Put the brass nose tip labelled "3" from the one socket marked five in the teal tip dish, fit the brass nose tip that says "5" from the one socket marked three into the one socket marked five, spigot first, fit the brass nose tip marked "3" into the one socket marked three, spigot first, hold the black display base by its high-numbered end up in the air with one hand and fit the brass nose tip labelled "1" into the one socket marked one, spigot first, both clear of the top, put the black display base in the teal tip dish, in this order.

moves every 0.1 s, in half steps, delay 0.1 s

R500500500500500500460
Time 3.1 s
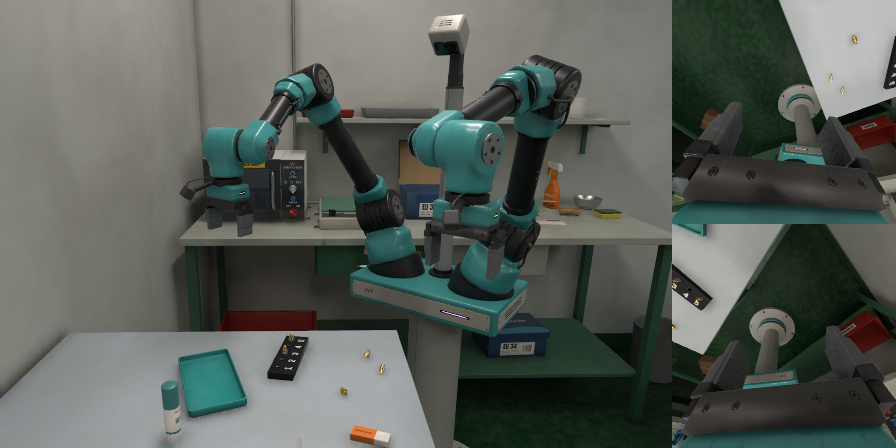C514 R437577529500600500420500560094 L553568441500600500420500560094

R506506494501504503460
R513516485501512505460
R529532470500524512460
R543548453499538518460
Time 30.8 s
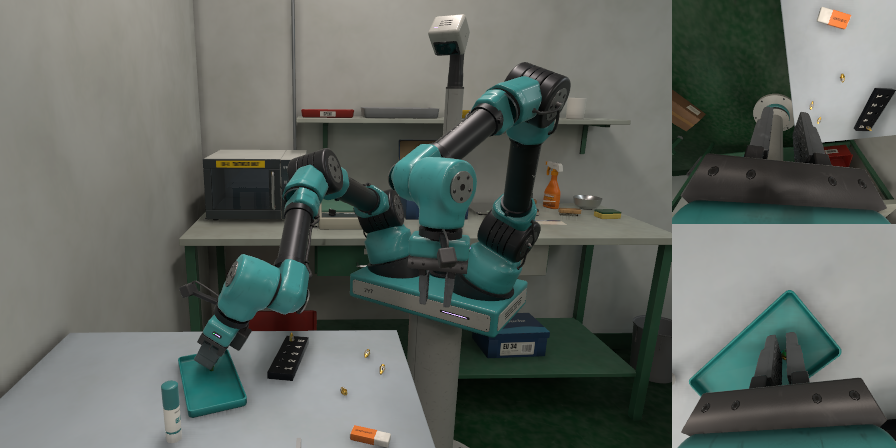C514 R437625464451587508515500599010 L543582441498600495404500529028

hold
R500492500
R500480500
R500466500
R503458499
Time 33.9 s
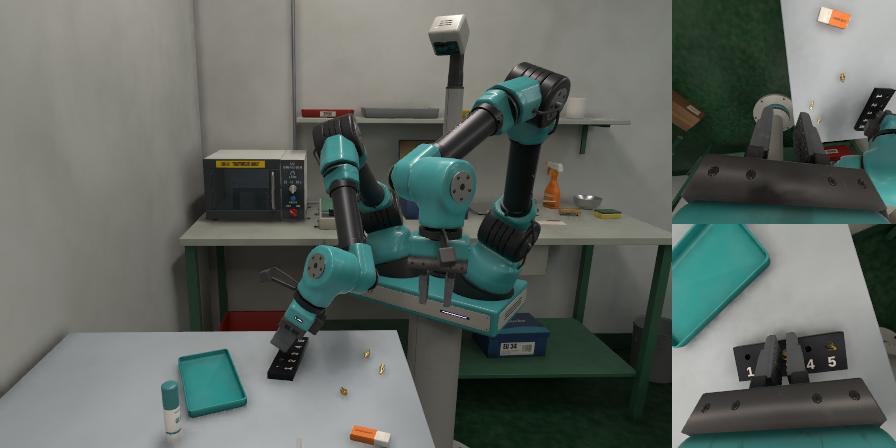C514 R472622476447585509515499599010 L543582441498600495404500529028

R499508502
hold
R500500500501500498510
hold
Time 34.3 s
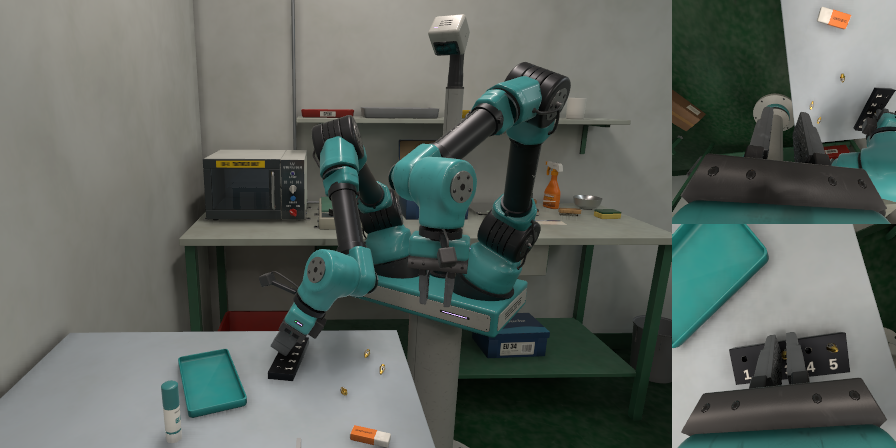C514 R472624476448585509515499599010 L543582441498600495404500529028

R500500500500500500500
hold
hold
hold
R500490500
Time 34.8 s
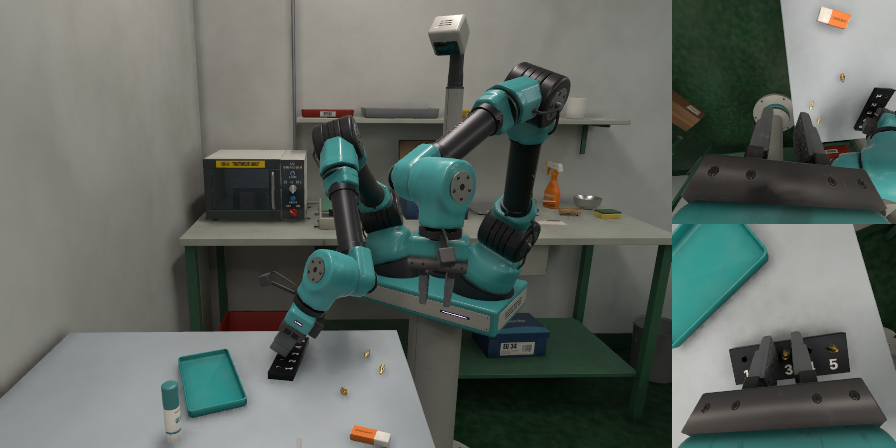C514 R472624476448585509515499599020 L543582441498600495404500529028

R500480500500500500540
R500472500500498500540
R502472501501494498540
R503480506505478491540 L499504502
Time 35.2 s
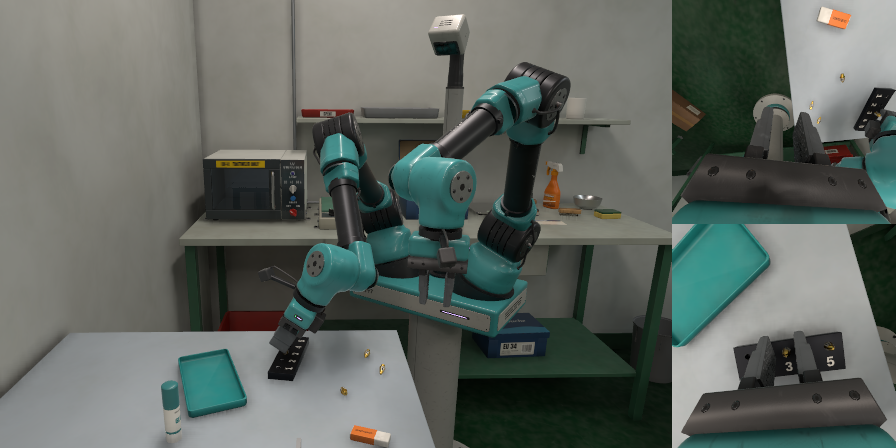C514 R472620476448585509514499599035 L543582441498600495404500529028

R506492510509460484532 L494512506
R510500515511440481500 L485532514
R512502519511424476500 L473554523
R511504520509418477500 L462574534
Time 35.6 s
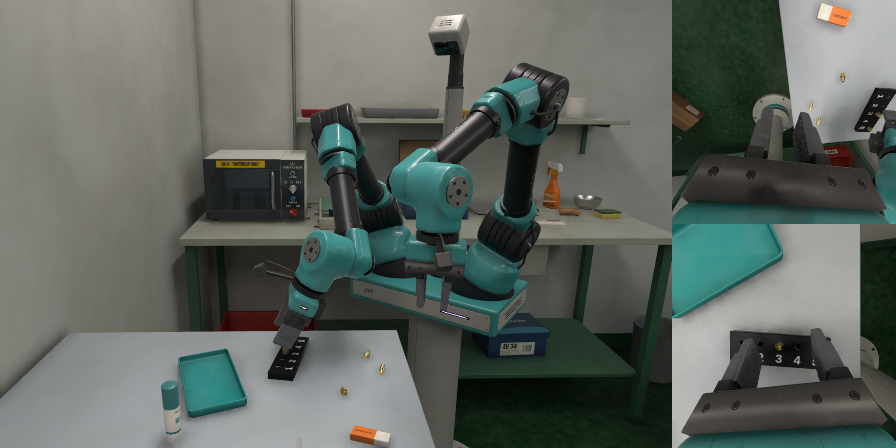C514 R474618479458591498477492597071 L540587443498600495404500529028

R511504520506416482500 L456590539
R513502521501416487500 L455594541
R513502521497416489500 L453594542
R511500520495418493500 L455590541
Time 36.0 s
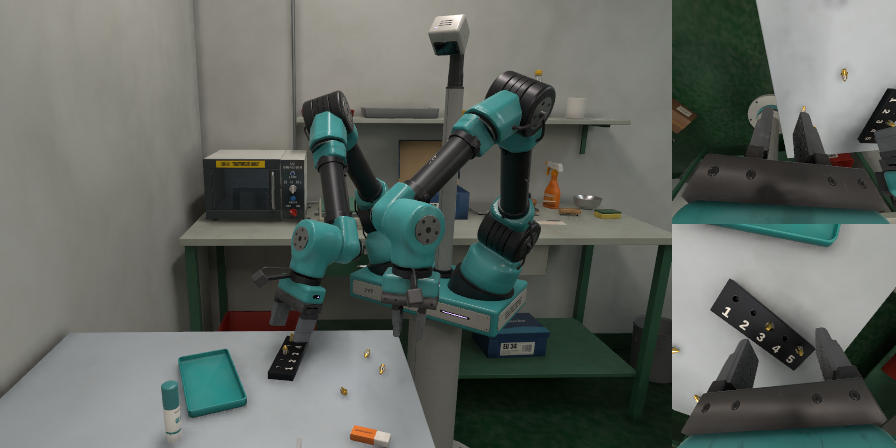C514 R476619483477595479422495563072 L531607452498600495404500529028

R511500518493426496500 L461578535
R508500514492446498500 L471558527
R505500507494468499500 L482534515
R502502504498484499500 L493516508
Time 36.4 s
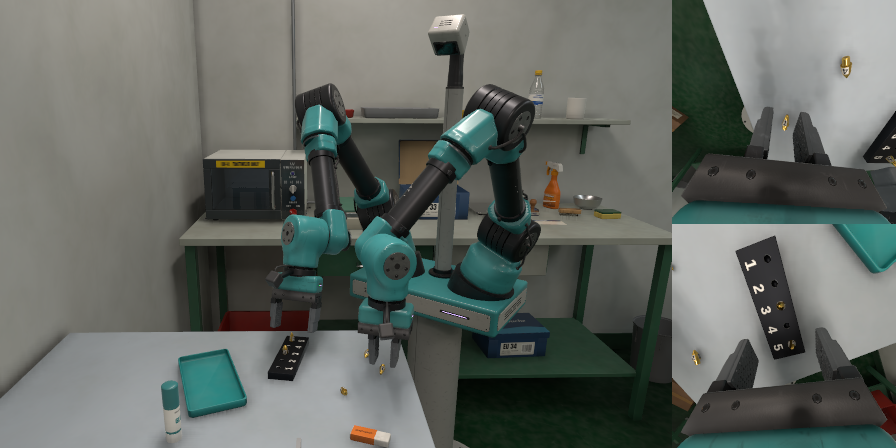C514 R479619487492594467402499520072 L523622459498600495404500529028

hold
R500500500
hold
hold
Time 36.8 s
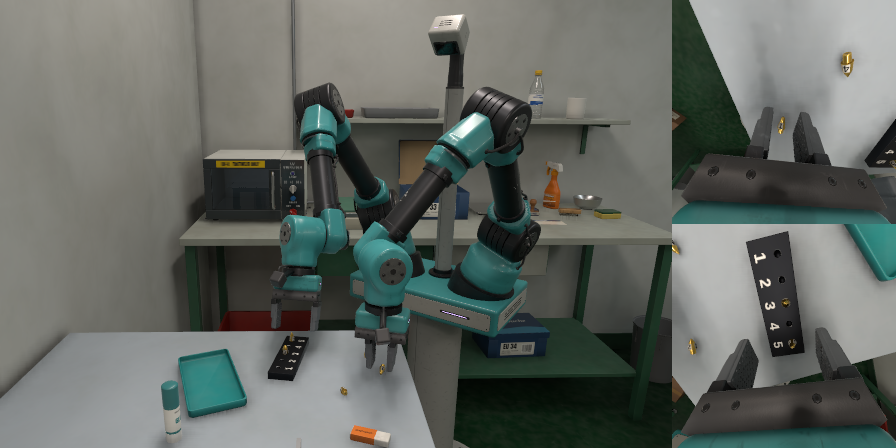C514 R479619487494594467401500516072 L522624459498600495404500529028

R500504500 L498504499
R500510500 L498510499
R500520500 L500520500
R500530500 L500526500500498500491
R500534500 L500522500
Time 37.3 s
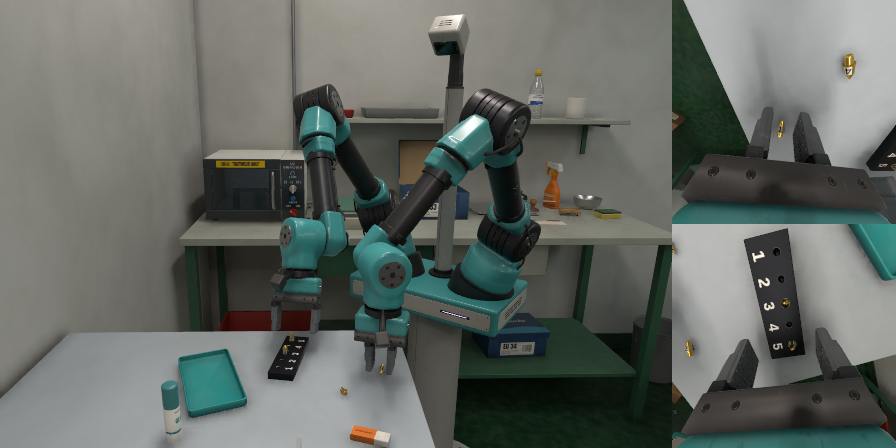C514 R479622487494594467401500516072 L522627459498600495404500528028

R500530500500500500487 L500514500
R500522500 L500508500
R500514500
R500506500
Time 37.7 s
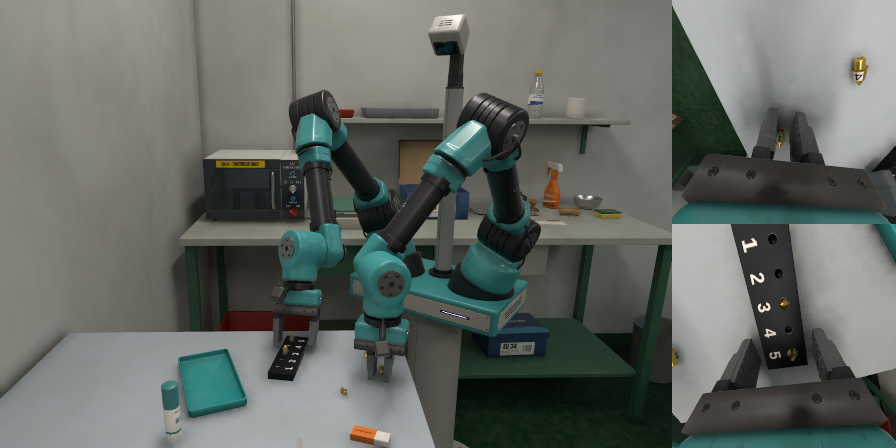C514 R479628487494594467401499516059 L522629459498600495404500528019

hold
hold
R500500500498500499460 L500500500500500500481
R500500500498500499460
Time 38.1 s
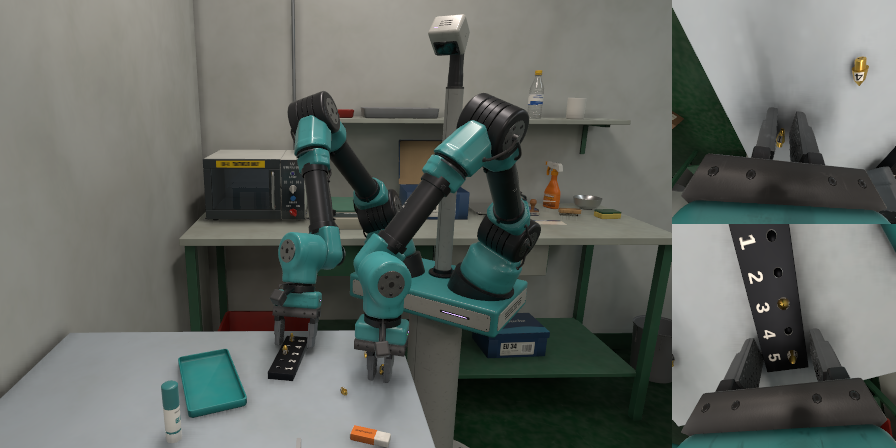C514 R479629487494594467401500516057 L522629459498600495404500528019

R500500500500500500460
R500500500500500500490
R500500500500500500490
R500500500502500501490
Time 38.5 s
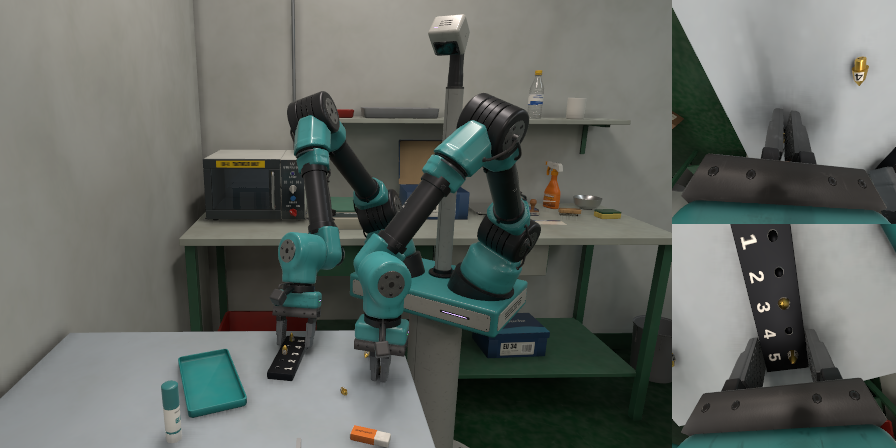C514 R479629487495594466401500516050 L522629459498600495404500528007

hold
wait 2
R500500500500500500500
hold
hold
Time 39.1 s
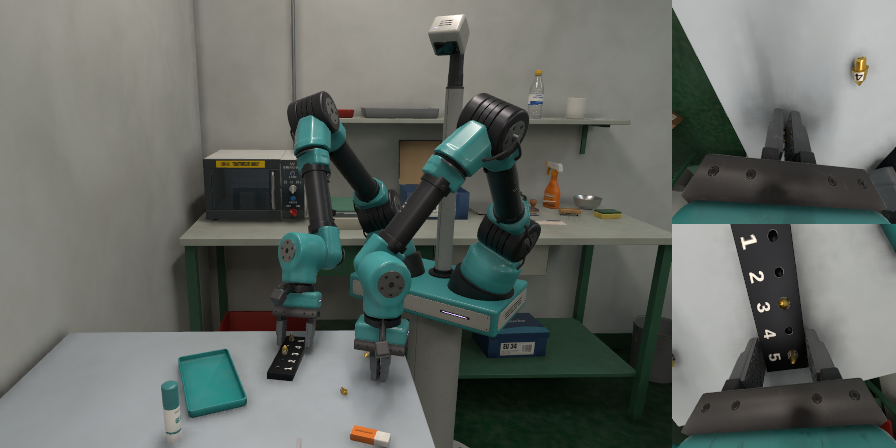C514 R479629487495594466401500516050 L522630459498600495404500528007

hold
R500492500 L500494500
R500484500 L498484499
R500470500500498500500 L497472501501502503500
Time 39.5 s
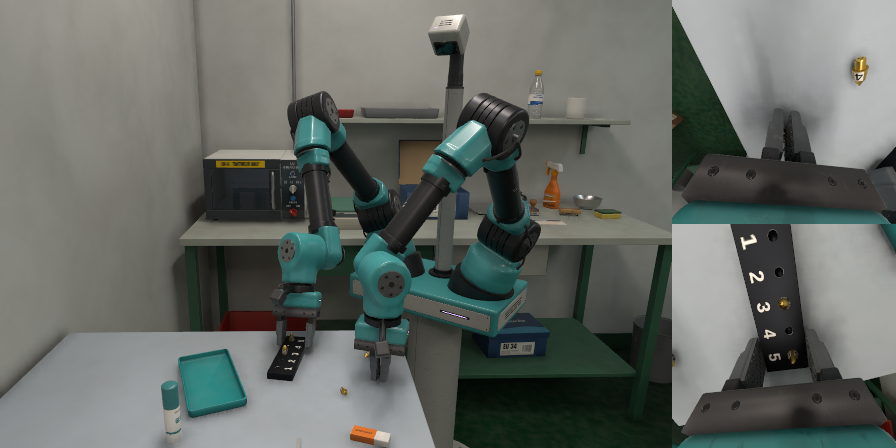C514 R479628487495594467401500516050 L522629459498600495404500528007

R498458499500496500500 L496466500503506506500
R496452495502488501500 L491466499504516516500
R495452493502478501500 L486468501505526528500
R496458491503468502500 L483468502503532534500
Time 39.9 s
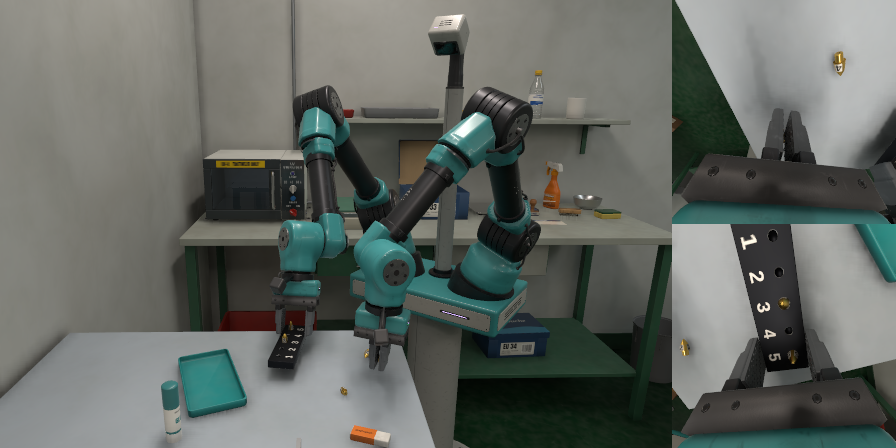C514 R478619486497595468400500509050 L520622459488599498407490536007

R492464491503464502500 L483470502504532537500
R493464489503462499500 L482470499501532538500
R493464489503462499500 L482470499499532538500
R493466489502462501500 L483470502499532538500
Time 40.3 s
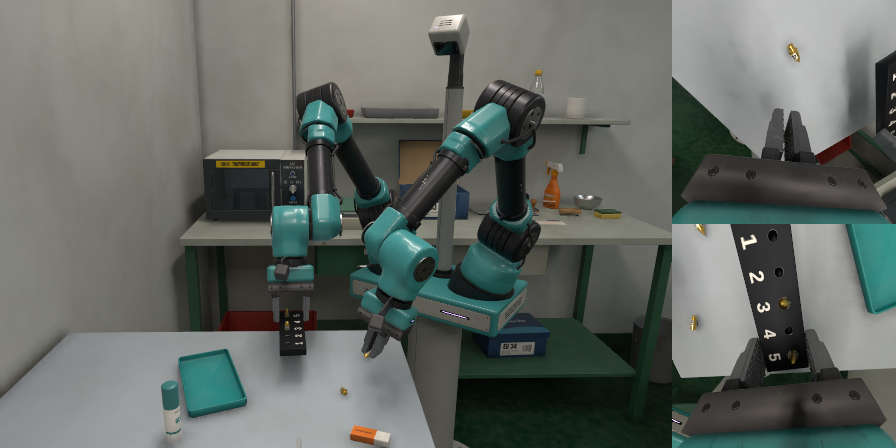C514 R477611484505595471402500481050 L517615459462592505425466557007

R493466489500460500500 L484468500496532539500
R493464489499458497500 L482466499492530542500
R491464488498460496500 L483466502492528542500
R490464490497458498500 L483466502490528545500
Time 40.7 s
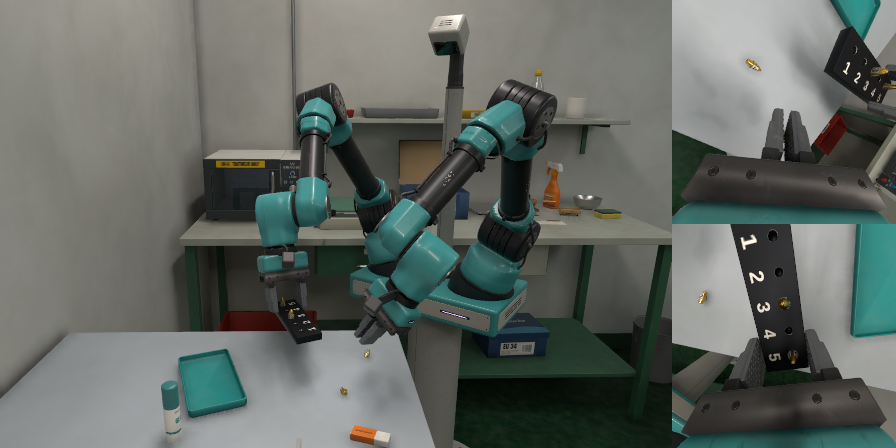C514 R475604482515596475412501452050 L513608460438577512453450573007

R490462490497456498500 L482464499486528548500
R490462490495458497500 L482460499483528553500
R490466490495464497500 L481458501480528558500
R493474492497474498500 L482454499477524560500
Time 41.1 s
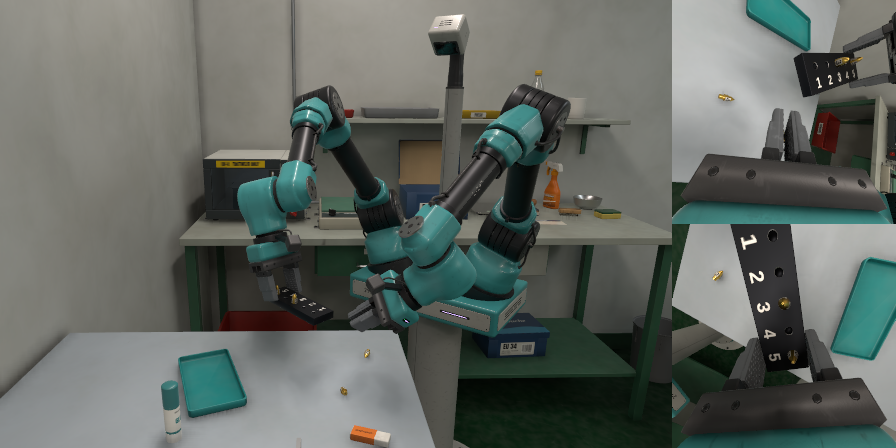C514 R473596480524595479432500427050 L509599460417552520489449585007

R496484495499484497500 L482454499475518559500
R498494499498494499500 L484454500475514559500
L484454500473512563500
R502498501498500499500 L487454499474508561500
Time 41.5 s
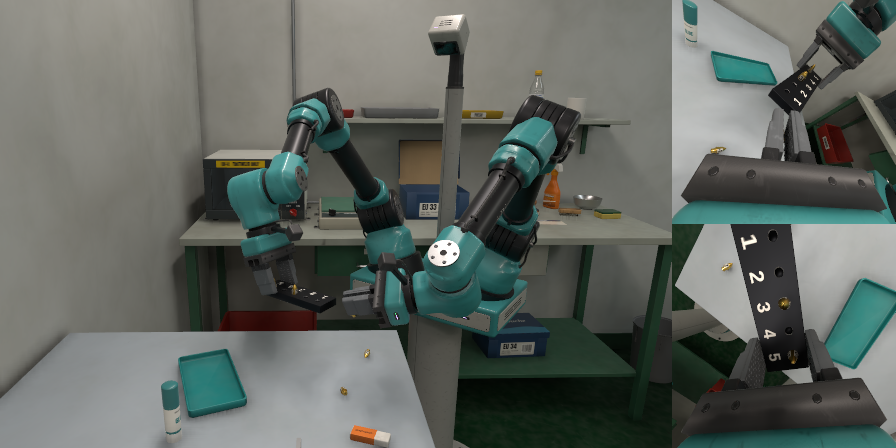C514 R472594479527594480440500420050 L504589460404516525519469593007

L487458499474504561500
L486464501477500551500
L484474504484498539500
L477486508489500526500
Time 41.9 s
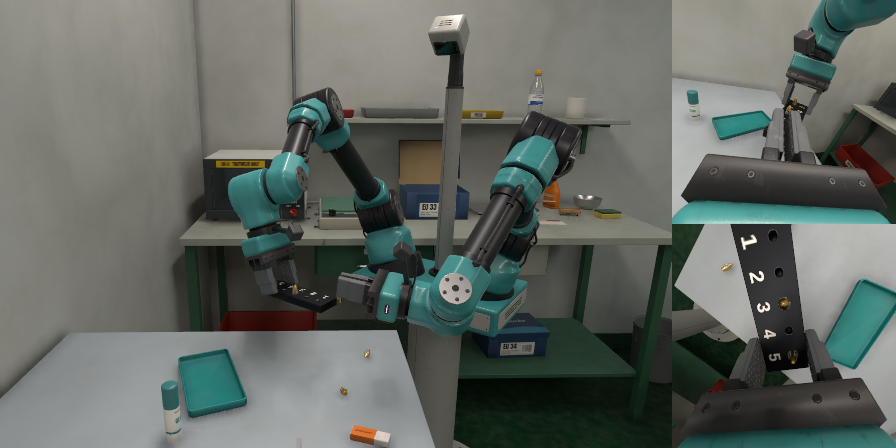C514 R472593479527594480440500420050 L501580459405481527528498596006

R500498500499500497500 L472500509495500513500
L476502509
L484504507
hold
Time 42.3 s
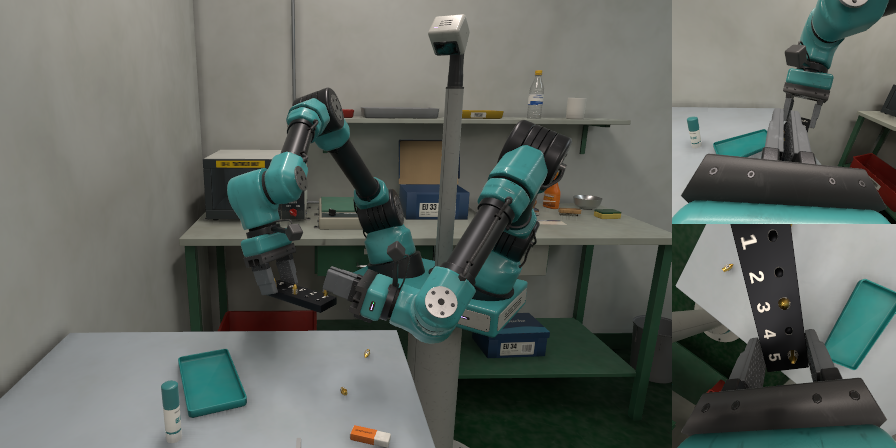C514 R472593479527594480440500420050 L496579461407473527527504596006

L497502501
hold
hold
L496504502
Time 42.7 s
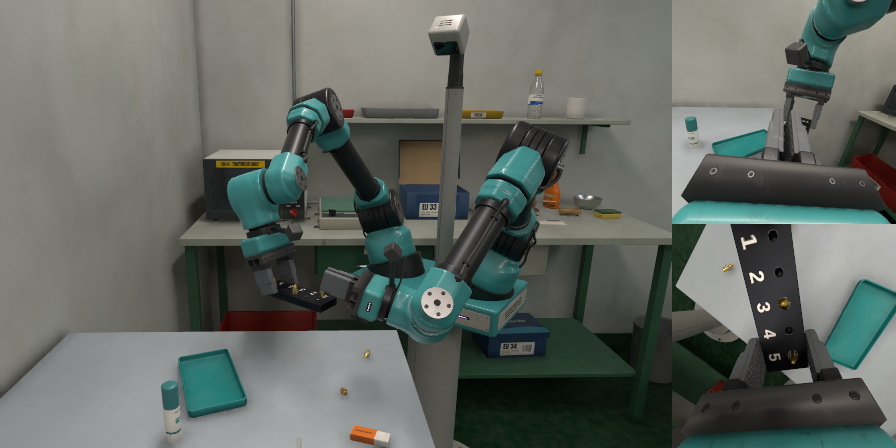C514 R472593479527594480440500420050 L495579461407474527527503596006

L491508504
L488510505501500498500
L490508506
L494504503
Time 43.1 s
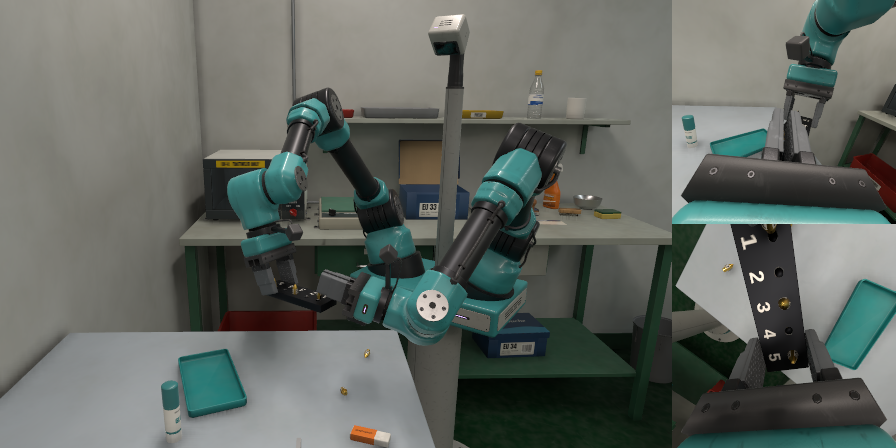C514 R472593479527594480440500420050 L493581462407474527527503596006

hold
hold
L500502500
L500506500
L501508498
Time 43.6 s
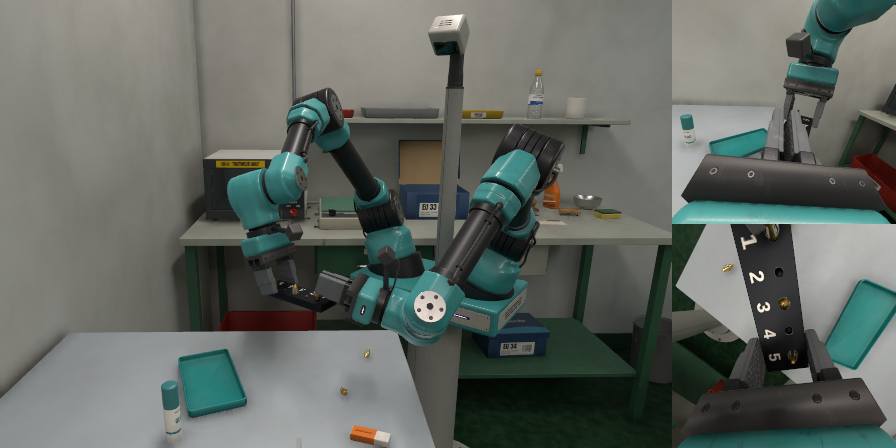C514 R472593479527594480440500420050 L493582462407474527527503596006

L501510498
L500510500
L500508500
hold
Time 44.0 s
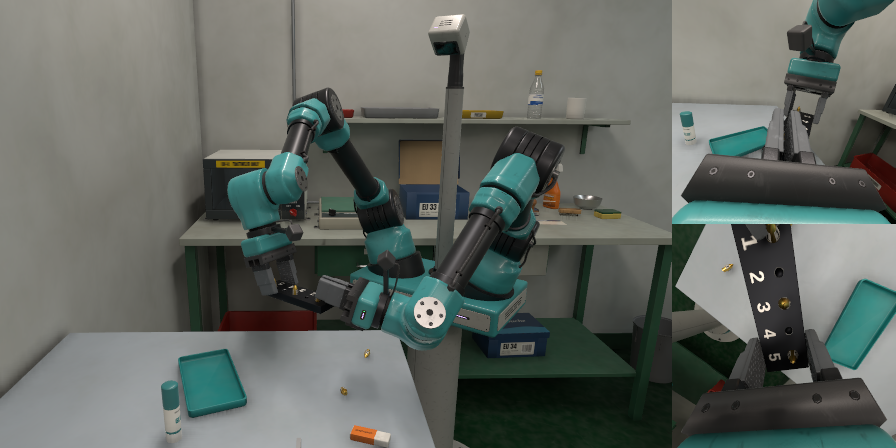C514 R472593479527594480440500420050 L493584462407474527527503596006

hold
L500500500
hold
L500500500500500500517
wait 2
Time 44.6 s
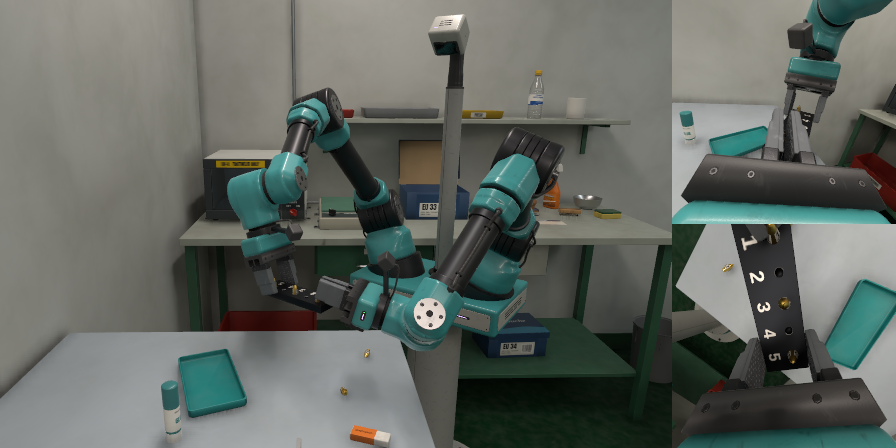C514 R472594479527594480440500420050 L493584462407474527527503596015

hold
hold
hold
L505500499
L514498496
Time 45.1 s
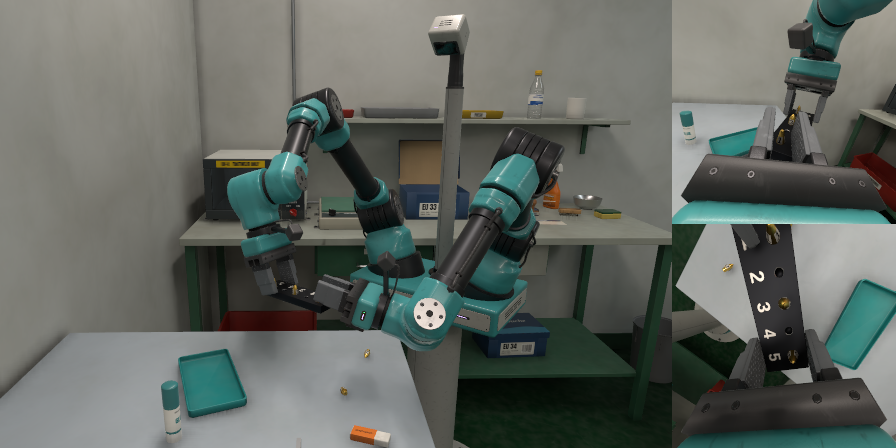C514 R472594479527594480440500420050 L493584462407474527527503596023

L527496493
R498498499 L537494489
R491504495500504500500 L547492486
R480510491500510500500 L553488484
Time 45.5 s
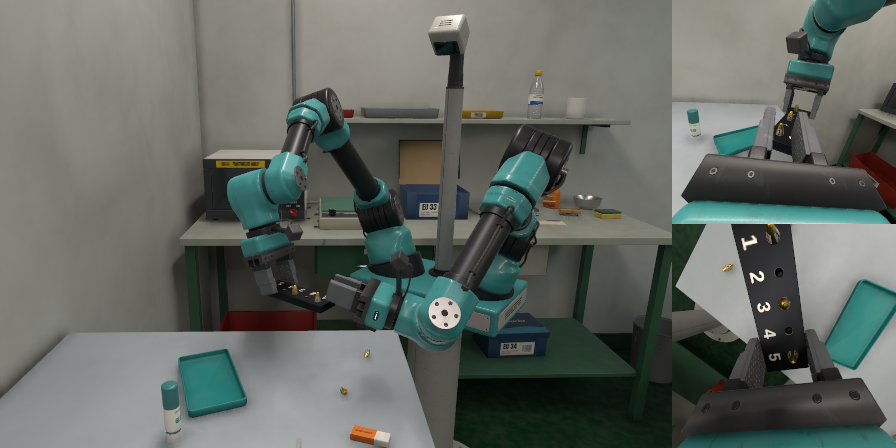C514 R472594479527594480439500421050 L501583460407474527527503596023

R459522483500518500500 L547486486
R436532475500526500500 L538490490
R421542468500532500500 L522494494
R417546464498536499500
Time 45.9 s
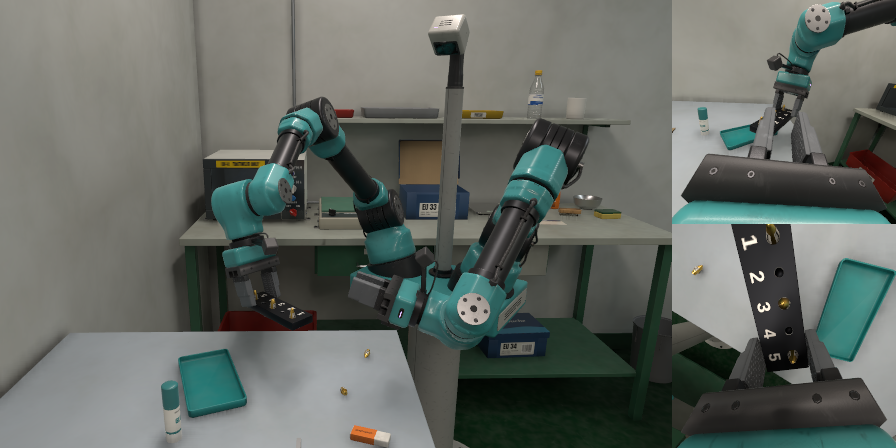C514 R459601473522594476425501433050 L509580457407474527527503596023

R413550463498538499500
R414548464497538501500
R429546471497530501500
R446544478497524498500
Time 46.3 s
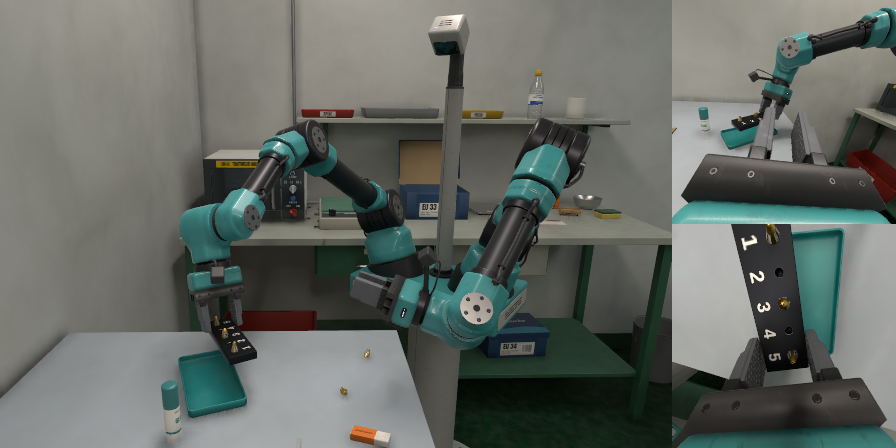C514 R443611467516594471411500454050 L509580457407474527527503596023

R469542486498514499500
R485540494498506499500
R497530498
R499520502
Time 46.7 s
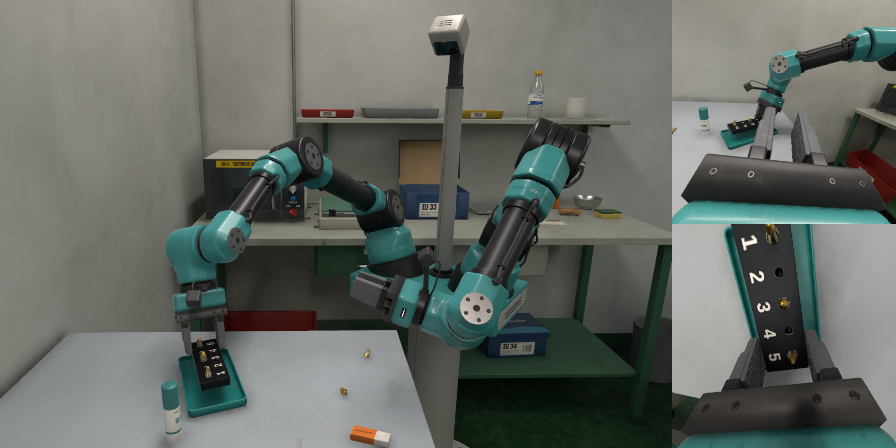C514 R437621464514594469408501462050 L509580457407474527527503596023

hold
R500500500499500502500
hold
hold
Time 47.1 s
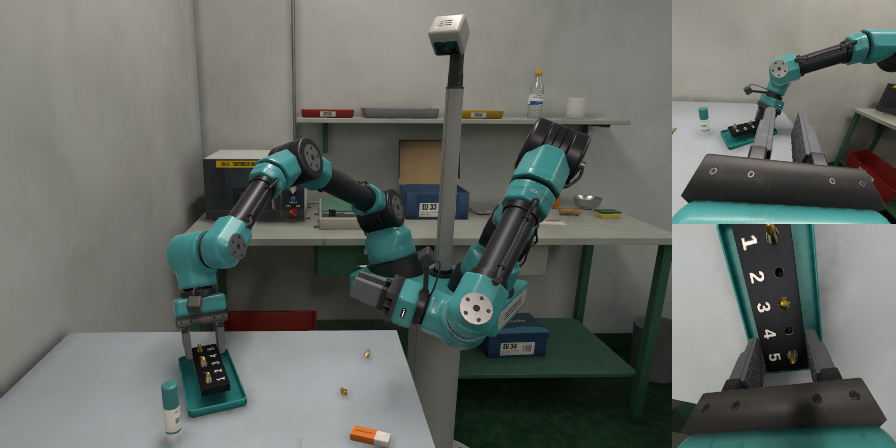C514 R437622464513594469408500462050 L509580457407474527527503596023

R500506500498500499500
R500514500
R500522500498500499500
R500522500
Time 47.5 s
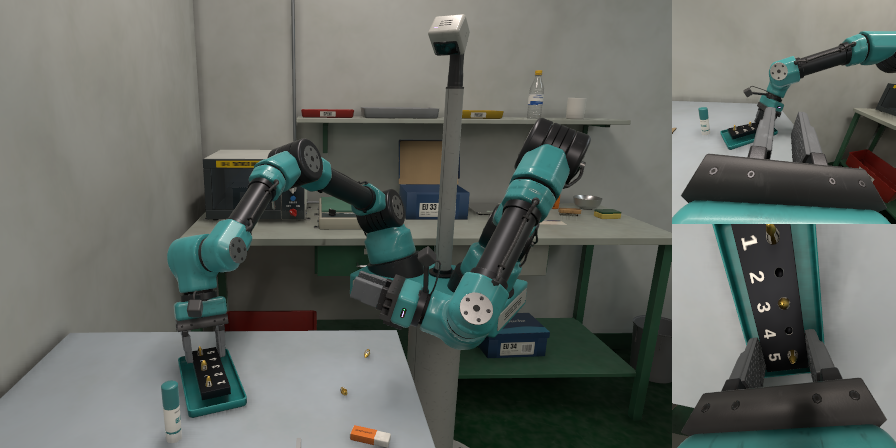C514 R437625464513594468408500462050 L509580457407474527527503596023

R500518500498500499500
R500510500498500499513
hold
hold
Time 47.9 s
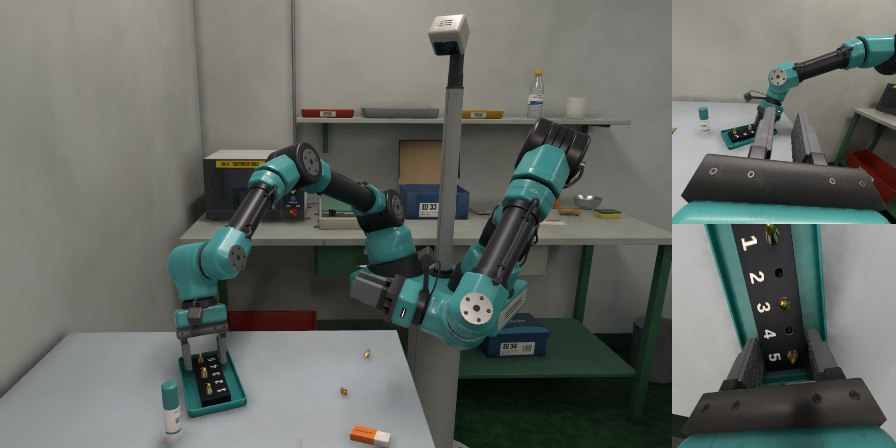C514 R437628464514594468408500462063 L509580457407474527527503596023

hold
R500502500
hold
hold
hold
